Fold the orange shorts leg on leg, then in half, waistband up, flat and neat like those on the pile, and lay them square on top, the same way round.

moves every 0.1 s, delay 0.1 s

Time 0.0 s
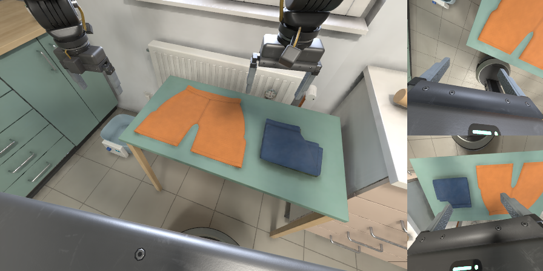C554 R543577339500600500402500520110e577480287 L421592360500600500598500481110e379516317

hold
B505500500
B517500500
B532500500
B546500500
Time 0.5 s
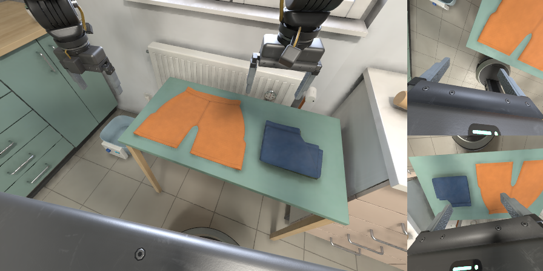C554 R543576339500600501402500520110e577480289 L421591361500600501598500481110e379516319

B554500500
B555500500
B549500500
B538500500
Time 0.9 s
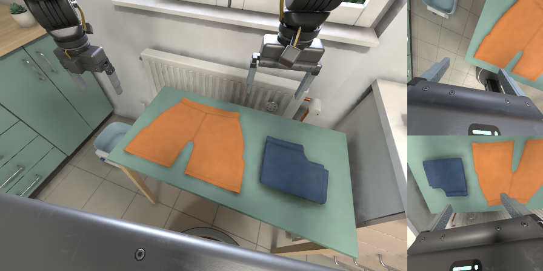C555 R543577339500600500402500520110e577480286 L420592360500600500598500481110e378515316

B524500500
B510500503
B504500514
B506500530
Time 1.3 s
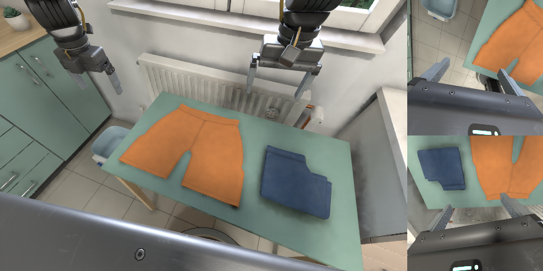C554 R543577339500600500402500520110e576480287 L420592360500600500598500481110e378515317

R498499500 L498500499 B511500546
B514501558
R498502503 L498502502 B516501566
B516501567
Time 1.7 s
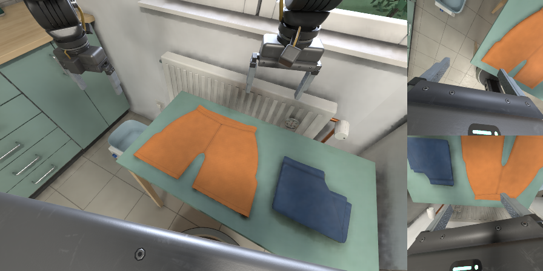C555 R543577339500600500402500520110e576480287 L420592360500600500598500481110e378516316

B514501561
B512501552
B510501539
R502500500 B506500522
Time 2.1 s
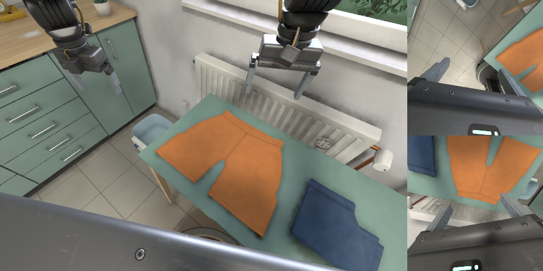C554 R543577339500600500402500520110e578480286 L420592360500600500598500481110e380516318

L502499500
R503499498 L503499500
hold
hold
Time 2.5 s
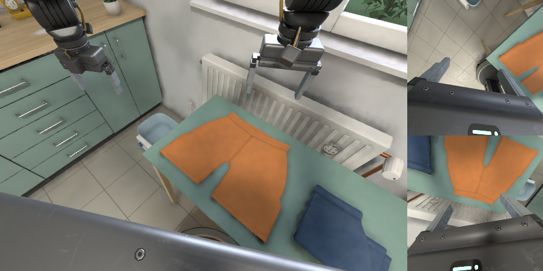C554 R543577339500600500402500520110e576480287 L421592360500600500598500481110e378516317

hold
L499500500
hold
hold
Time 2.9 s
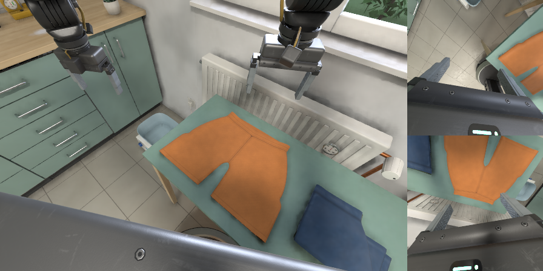C555 R543577339500600500402500520110e577480287 L421592360500600500598500481110e379516317

hold
hold
hold
R500505500e500505500 L500505500e500505500
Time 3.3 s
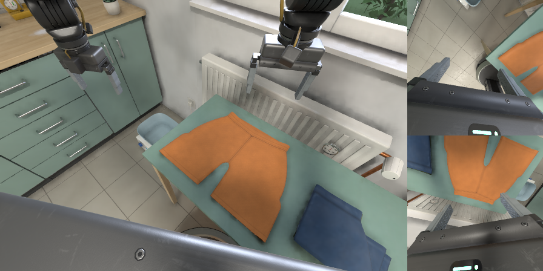C555 R543577339500600500402500520110e577480287 L420592360500600500598500481110e379516317

R500513500e500513500 L500513500e500513500
R500521500e500520501 L500521500e500520500
R500524500e501522501 L500524500e500523500
R500522500e500522500 L500522500e500522500
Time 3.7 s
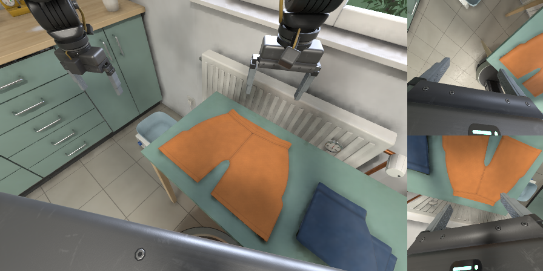C555 R543578339500600500402500520110e577481287 L420593360500600500598500481110e379516317

R500517500e500519498 L500517500e500519499
R500508499e500511498 L500508499e500511499
R501502499e500503499
hold
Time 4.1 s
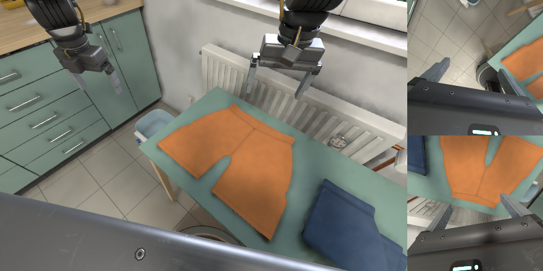C555 R543576339500600500402500520110e577480287 L420591360500600500598500481110e379515317

hold
hold
R499503503500504500500 L503501500500503499500
R498505505500507501495 L506502499501507498495e500497498
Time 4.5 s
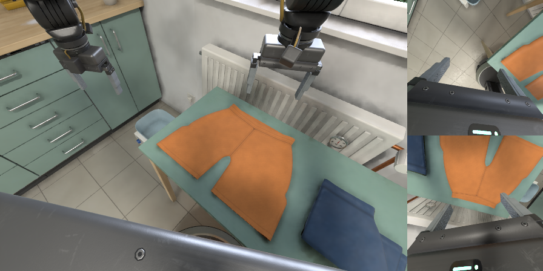C554 R543577339500600500402500520110e577480287 L420592360500600500598500480110e379516317

R498507507500510501500 L507503498501509498500e501493497
R498507508500511501495 L507504498501509498493e502492497
R497508508500512501500 L508504498501510498500e501496498
R497509509500512501497 L509504498501511497496
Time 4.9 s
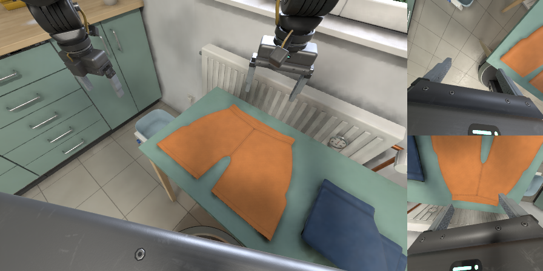C554 R542580342499600500406499534102e577483290 L423593360503600501595497468103e379513316

R497509510500513501500 L510504498501512497500
R497510510500514501497 L510505498501513497497
R497511511500515501500 L510506498501514496500
R497512511500516501496 L510507497501514496496
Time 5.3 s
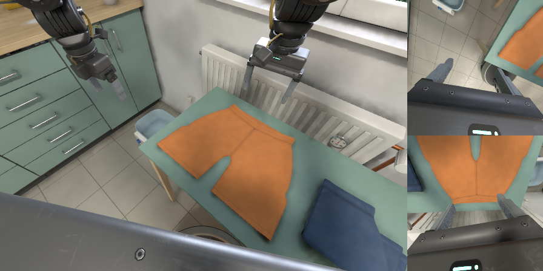C554 R541584346497600500415498553096e577487294 L428595359508600501587494451096e379514316

R497512512500517501500 L511507497501514496500
R496512512500517501496 L511507497501515496496
R496513512500517502500 L512508497501515496500
R496514513500517502495 L512509496501516496496
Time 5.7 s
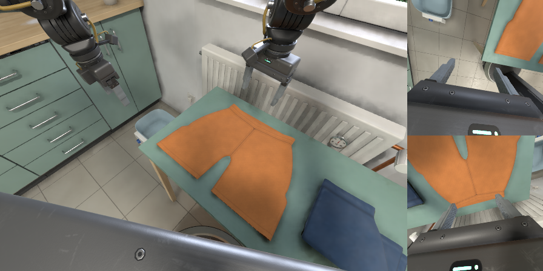C554 R539590352495600500433497574088e576495301 L433599357514599500572490431088e378517317

R497514513500518501500 L513509496502516496500e501502502
R496515514500519501496 L513509496502516496495
R496515514500519502500 L513509496502517496500
R496515514500519502496 L513510496501517496496
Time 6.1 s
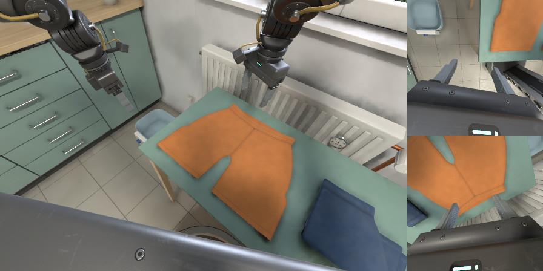C554 R538595357494600501453496588079e576500305 L438602356519598499555489417079e378518318

R496515514500519501500 L513511497501517496500
R496516514500519501495 L513511496501517495496
R496516514500519502500 L513511496501517495500
R496516514500519502496 L512512495502517496495
